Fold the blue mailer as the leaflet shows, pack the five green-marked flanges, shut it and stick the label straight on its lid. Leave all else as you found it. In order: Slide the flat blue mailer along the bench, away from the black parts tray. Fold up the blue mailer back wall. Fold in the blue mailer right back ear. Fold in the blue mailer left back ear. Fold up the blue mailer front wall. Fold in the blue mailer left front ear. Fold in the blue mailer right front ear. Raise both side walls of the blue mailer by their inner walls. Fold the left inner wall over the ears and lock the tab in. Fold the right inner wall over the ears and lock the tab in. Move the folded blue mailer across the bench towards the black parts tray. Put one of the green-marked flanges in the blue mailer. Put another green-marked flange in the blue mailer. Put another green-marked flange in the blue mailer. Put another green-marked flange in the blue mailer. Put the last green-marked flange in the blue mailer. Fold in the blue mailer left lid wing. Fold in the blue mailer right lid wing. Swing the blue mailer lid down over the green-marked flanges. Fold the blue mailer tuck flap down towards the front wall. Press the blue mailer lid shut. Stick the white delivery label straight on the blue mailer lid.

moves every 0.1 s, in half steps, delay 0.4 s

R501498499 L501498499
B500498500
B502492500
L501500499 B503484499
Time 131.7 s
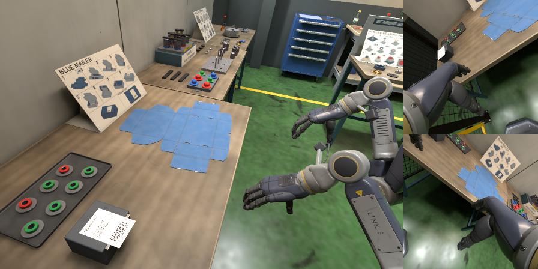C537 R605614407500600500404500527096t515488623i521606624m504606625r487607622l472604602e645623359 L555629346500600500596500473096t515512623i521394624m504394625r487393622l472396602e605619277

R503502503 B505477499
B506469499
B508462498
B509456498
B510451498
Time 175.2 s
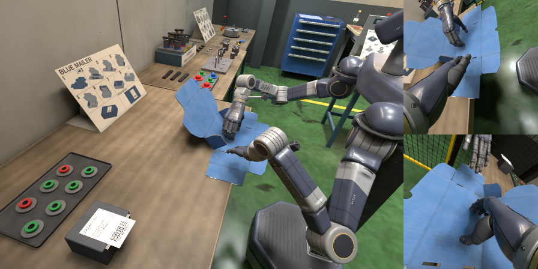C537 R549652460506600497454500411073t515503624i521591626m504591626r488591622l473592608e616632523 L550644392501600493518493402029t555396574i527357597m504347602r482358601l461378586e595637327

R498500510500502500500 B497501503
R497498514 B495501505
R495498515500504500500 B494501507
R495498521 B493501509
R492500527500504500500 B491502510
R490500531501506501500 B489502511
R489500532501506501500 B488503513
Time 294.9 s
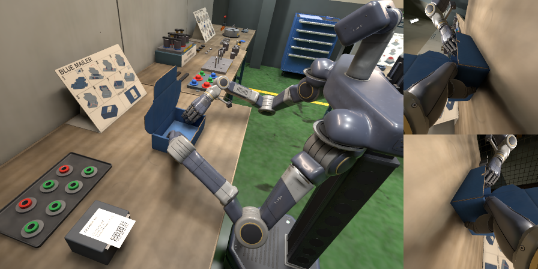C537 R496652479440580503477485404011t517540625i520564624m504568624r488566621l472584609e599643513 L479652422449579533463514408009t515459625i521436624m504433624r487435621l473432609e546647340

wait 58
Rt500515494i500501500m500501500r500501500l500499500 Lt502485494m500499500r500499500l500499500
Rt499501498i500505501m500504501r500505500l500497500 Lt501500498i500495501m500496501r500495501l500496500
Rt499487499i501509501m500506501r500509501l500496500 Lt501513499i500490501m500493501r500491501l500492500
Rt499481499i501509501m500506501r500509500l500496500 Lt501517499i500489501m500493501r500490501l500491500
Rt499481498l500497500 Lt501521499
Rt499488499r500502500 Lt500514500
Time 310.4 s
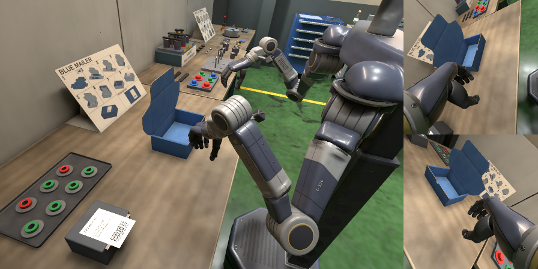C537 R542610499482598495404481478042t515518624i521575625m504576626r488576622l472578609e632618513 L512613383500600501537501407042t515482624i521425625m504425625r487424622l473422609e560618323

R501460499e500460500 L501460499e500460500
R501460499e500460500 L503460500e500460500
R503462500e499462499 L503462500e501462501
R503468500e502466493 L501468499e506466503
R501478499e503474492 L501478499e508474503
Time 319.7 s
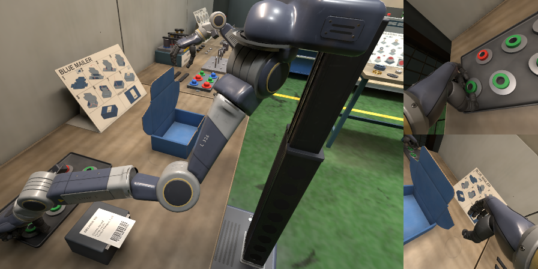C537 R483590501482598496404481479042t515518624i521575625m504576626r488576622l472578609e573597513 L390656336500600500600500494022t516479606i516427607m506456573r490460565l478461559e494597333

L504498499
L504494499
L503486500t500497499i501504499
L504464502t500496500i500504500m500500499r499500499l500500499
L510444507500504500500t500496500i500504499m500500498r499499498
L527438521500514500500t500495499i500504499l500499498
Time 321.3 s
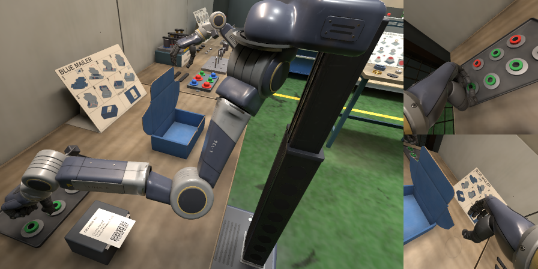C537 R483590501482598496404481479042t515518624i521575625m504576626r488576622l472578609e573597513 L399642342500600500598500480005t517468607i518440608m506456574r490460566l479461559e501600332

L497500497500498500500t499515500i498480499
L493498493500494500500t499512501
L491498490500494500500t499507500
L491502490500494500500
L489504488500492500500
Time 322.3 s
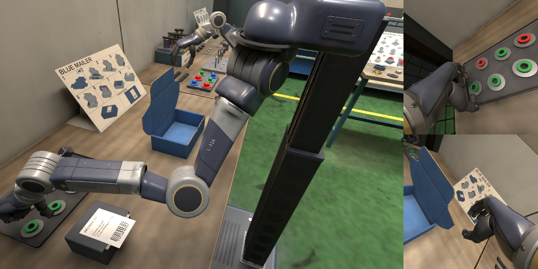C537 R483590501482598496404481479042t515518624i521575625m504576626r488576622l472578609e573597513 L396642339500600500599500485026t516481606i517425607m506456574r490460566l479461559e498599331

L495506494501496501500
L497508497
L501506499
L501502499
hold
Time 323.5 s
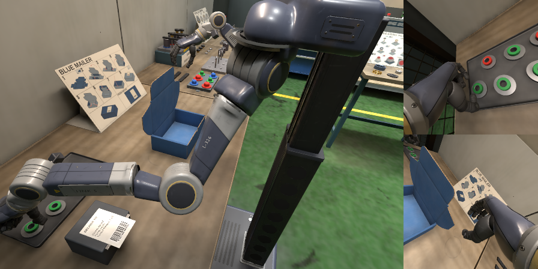C537 R483590501482598496404481479042t515518624i521575625m504576626r488576622l472578609e573597513 L391646336500600500600500494026t516482607i517425607m506456574r490460566l479461559e495597332

L501534501
L503526500
L501516499
L501510499
L503510500
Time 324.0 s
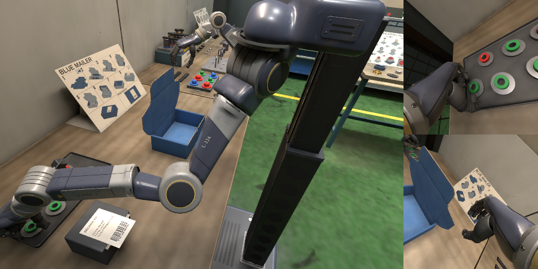C537 R483590501482598496404481479042t515518624i521575625m504576626r488576622l472578609e573597513 L391653336500600500600500494026t516482607i517425607m506456574r490460566l479461559e495598334

Li499499501
hold
hold
L503506497t501496500i500503501
L504502499t501495500i500504501
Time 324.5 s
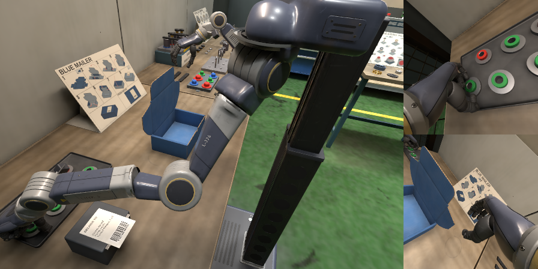C537 R483590501482598495404481479042t515518624i521575625m504576626r488576622l472578609e573597513 L391656336499600500600501494026t516482606i517425607m506456574r490460566l479461559e494598334

Li501505500
L504502499i501505500
Li500505500
Lt500499500i500504501
Lt501497500i500500501
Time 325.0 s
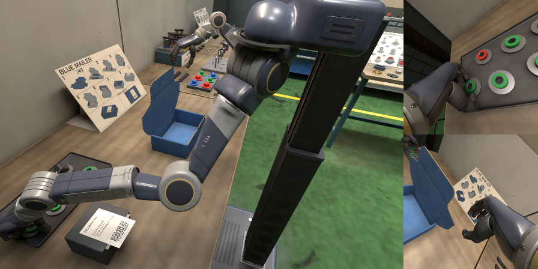C537 R483591501482598496404481479042t515518624i521575625m504576626r488576622l472578609e573597513 L391656336499600500600501494021t516478606i517428607m506456574r490460566l479461559e495598334

Lt501496500i500499500
Lt500499499i500502499
Lt500496498i501506498m500500497r500500498l500499498
L501498499t500493498i501510497r500500497l501500497
L503496500t500492498m500500497l501500497
L503490500t501491498i502510497m500500497r500500497l501500497
L503482500t501491497m500500497r500500497
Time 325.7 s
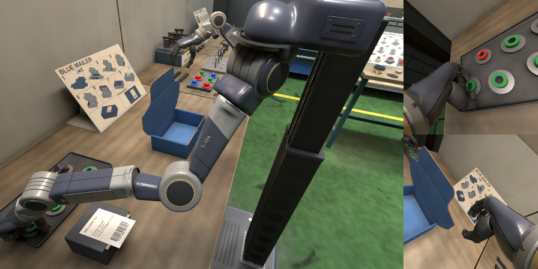C537 R483590501482598496404481479042t515518624i521575625m504576626r488576622l472578609e573597513 L391656336499600500600501494016t517475606i517431607m506456574r490460566l479461559e495598334

L504462502m500500497l500500498
L510444507500504500500m500500497r500499497l500500498
L529436522500516500500e519502485
L552442539500528500500m500500497r500499497l500499498e533512486
L577458557500540500500e550524498
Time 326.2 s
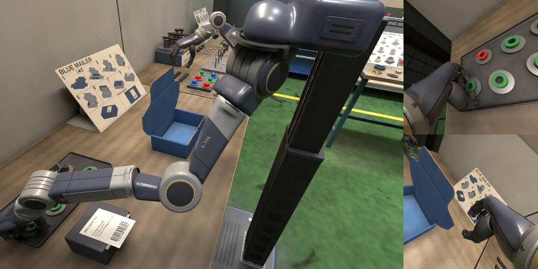C537 R483590501482598496404481479042t515518624i521575625m504576626r488576622l472578609e573597513 L391655336500600500600500494015t517475607i518433608m506456569r490460561l479461555e495598334

L595474570500548500500m500500497r500499498e558530509
L603484579501554499500e559530517
L604486581500556497500m500499498r500499499l500499499e554528521
L604486581500556497500e550524525
L604488581501556499500e547522527
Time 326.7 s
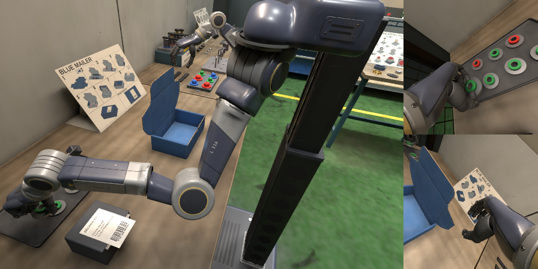C537 R483590501482598496404481479042t515518624i521575625m504576626r488576622l472578609e573597513 L402641344499600500597501474015t517475607i518433608m506456565r490459558l479460552e503602332

L604488581501556499500r499499499l500499500e543520531
L604486581501556499500e538518536
L604486581500556497500e535514538
L606486579500556497500e532512541
L604488581500556497500e531512545
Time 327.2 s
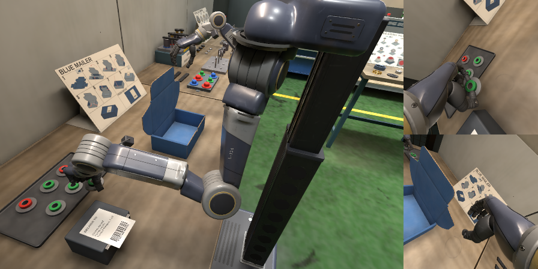C537 R483590501482598496404481479042t515518624i521575625m504576626r488576622l472578609e573597513 L429637366499600500572500430015t517475607i518433608m506455562r490458556l478459551e519609339

L601488583501556499500e526510546
L595488589501556499500e517506533
L588488596500554497500
L579492604500548497500
L569496608501540499500
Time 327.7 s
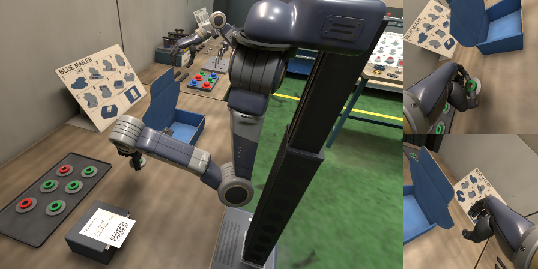C537 R483590501482598496404481479042t515518624i521575625m504576626r488576622l472578609e573597513 L457633388499600499528500404015t517475607i518433608m506455562r489457556l478458551e530614351

L563498613501526499500
L559502614501516499500
L558504616501510499500
L556504617503506500500
L552502612503504500500
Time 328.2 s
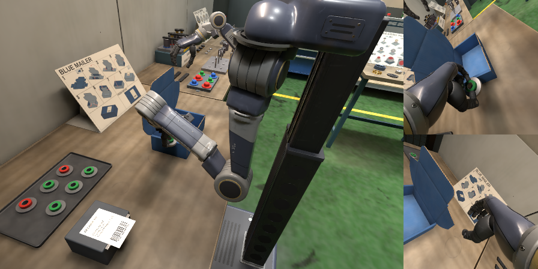C537 R483590501482598496404481479042t515518624i521575625m504576626r488576622l472578609e573597513 L481631418500600499479499402015t517475607i518433608m506455562r489457556l478458551e524614352

L547502604503504500500
L538502579503504500500
L525500551
L510498523
L503498506
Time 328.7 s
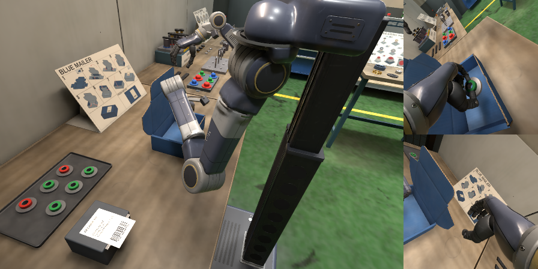C537 R483590501482598496404481479042t515518624i521575625m504576626r488576622l472578609e573597513 L495632446500600499471499404015t517475607i518433608m506455562r489457556l478458551e506610355

L500498497503500500500
L500498497
hold
hold
hold
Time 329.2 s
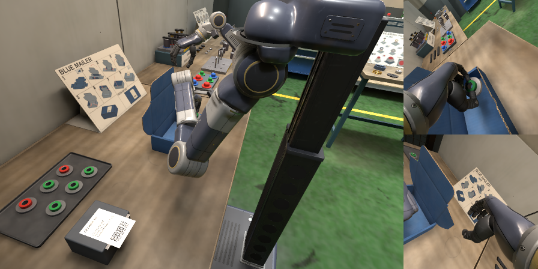C537 R483590501482598495404481479042t515518624i521575625m504576626r488576622l472578609e573597513 L500633459500600499469499405015t517475607i518433608m506455562r489457556l478458551e497607363

L500498497
hold
hold
L500498497
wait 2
L502520496
L502544496e516508491
L501568499e525510488
L500580497e532512490
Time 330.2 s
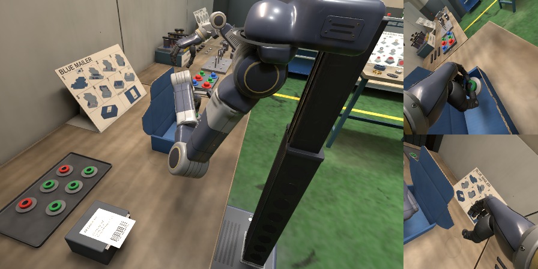C537 R483590501482598495404481479042t515518624i521575625m504576626r488576622l472578609e573597513 L500633459500600500469500405015t517475607i518433608m506455562r489457556l478458551e498607363

L502574496
L501558499
L501536499
L500520497
L500508497
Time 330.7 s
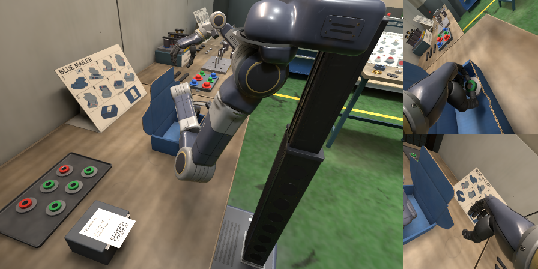C537 R483590501482598495404481479042t515518624i521575625m504576626r488576622l472578609e573597513 L500647459500600500469500405015t517475607i518433608m506455562r489457556l478458551e503610361

hold
hold
Lt500495498i500505498
Lt500500501i500501500
Lt500502500i500499500
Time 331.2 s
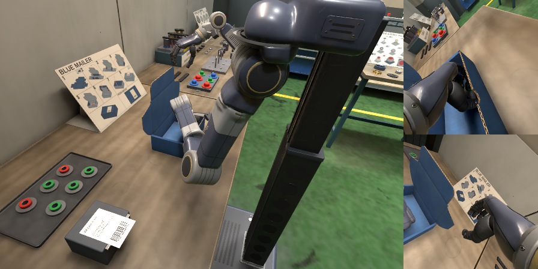C537 R483590501482598495404481479042t515518624i521575625m504576626r488576622l472578609e573597513 L500656459500600500469500405015t517475607i518433608m506455562r489457556l478458551e507611360

Lt500503500i500497500
Lt500505501i500496500
Lt499507500i499491500m500501503r500501502l500501501
Lt498508500i499491500m500502507r501503503l501502505
Lt497506500i498493500m500501509r500502506l500501503
Lt499504500i498495500r500501504l501501505
Li498496500m500499505l501501504
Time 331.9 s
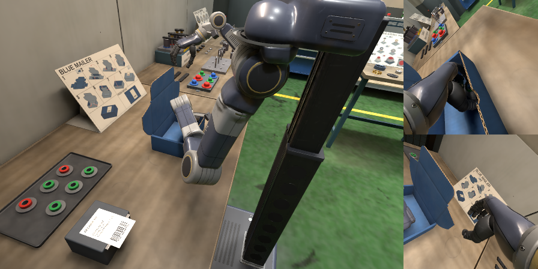C537 R483591501482598495404481479042t515518624i521575625m504576626r488576622l472578609e573597513 L500656459500600500469500405019t517477607i518431607m506455562r489457556l478458551e507611360

Lt500501500i499498501m500500503r500500505l501501504
Lt501499500i500502500r500500504
L501490499t501494499i501506499m500500498r500499500l500500499
L502472496t501492498i501508498m500500497r500500497l501500497
L496446487t501500500i500499501m500500501r500500501l500500501
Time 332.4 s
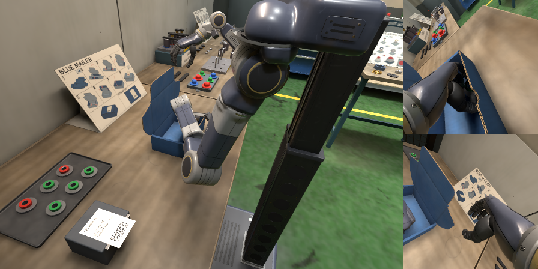C537 R483590501482598496404481479042t515518624i521575625m504576626r488576622l472578609e573597513 L500656459500600500469500405028t515483607i516423607m506456572r490460562l478460557e507611360

L488420473r500500502l500500502
L475414447500498500500t500504501r500500502l500500502
L461428414500496500500r500500501e524504461
L451448388499494499500e559514464
L447468375499492499500r500500501
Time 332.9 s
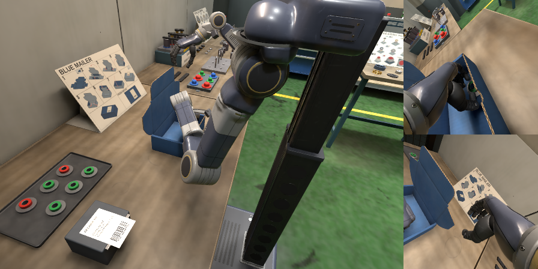C537 R483591501482598495404481479042t515518624i521575625m504576626r488576622l472578609e573597513 L499650458500600500469500405020t516478606i517429606m506457572r490460563l479461557e506611360

L444482369499490499500
L439488363497484500500
L431494363497474500500
L419502371497460500500
L406510386497448500500
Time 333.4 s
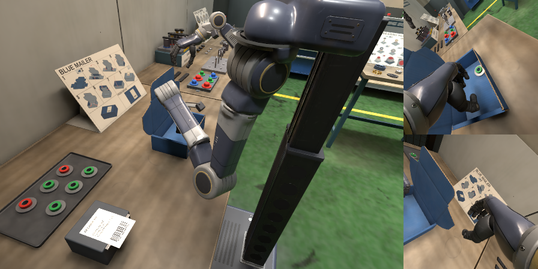C537 R483590501482598495404481479042t515518624i521575625m504576626r488576622l472578609e573597513 L488633434500600501474501403026t516482607i516425608m506457574r490460566l478461559e519613353

L386518409497442500500
L368522431499440499500
L356524448500440500500
L352524457499440501500
L352524460500440503500
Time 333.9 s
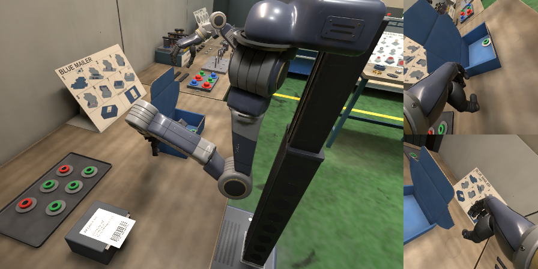C537 R483590501482598495404481479042t515518624i521575625m504576626r488576622l472578609e573597513 L467632400500600501505501400026t516482607i516425608m506457574r490460566l478461559e530615356

L352524460500438503500
L350524459500438503500
L352522460498440504500
L359522462498444504500e411452506
L378518468498450504500e419450515
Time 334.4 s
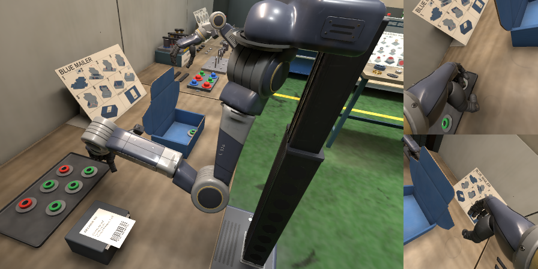C537 R483590501482598496404481479042t515518624i521575625m504576626r488576622l472578609e573597513 L428639385502600500558499418026t516482607i516425608m506457574r490460566l479461559e511609342

L412512475500462503500
L448508485500478503500
L478502493498490504500
L496500498
hold
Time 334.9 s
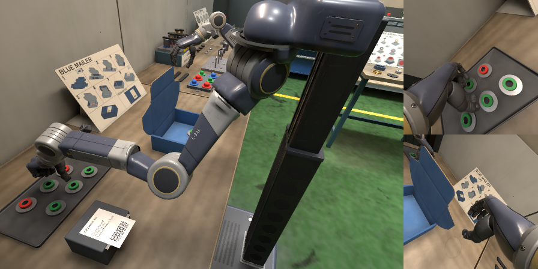C537 R483590501482598496404481479042t515518624i521575625m504576626r488576622l472578609e573597513 L390645375502600500591499459026t516482607i516425608m506457574r490460566l479461559e487596342

hold
hold
hold
L503500500
hold
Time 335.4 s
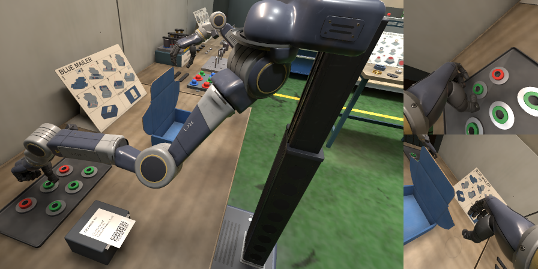C537 R483590501482598496404481479042t515518624i521575625m504576626r488576622l472578609e573597513 L382646373500600500595500468026t516482607i516425608m506457574r490460566l479461559e482593344

hold
L503508500
L504520499
L504530499
L506536500
L506534500
L503528500
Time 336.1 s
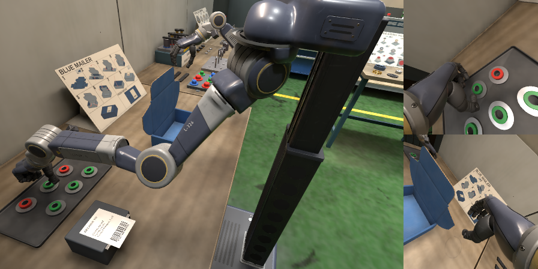C537 R483590501482598496404481479042t515518624i521575625m504576626r488576622l472578609e573597513 L383648373500600500595500468026t516482607i516425608m506457574r490460566l479461559e482593344

L501518499
L501512499
hold
Li500498501
Li499498501
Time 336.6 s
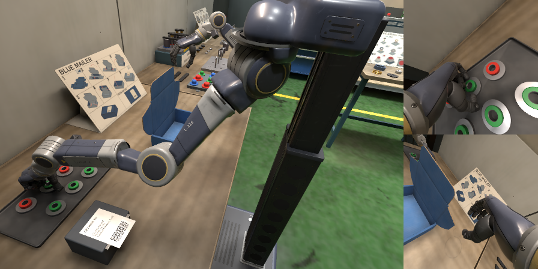C537 R483590501482598496404481479042t515518624i521575625m504576626r488576622l472578609e573597513 L383656373500600500595500468026t516482606i517426607m506457574r490460566l479461559e483594347

hold
L504510499t500496500i500503501
L504506499t500495500i500504501
L504504499
L506502497i501505501
Lt500503500i500505500
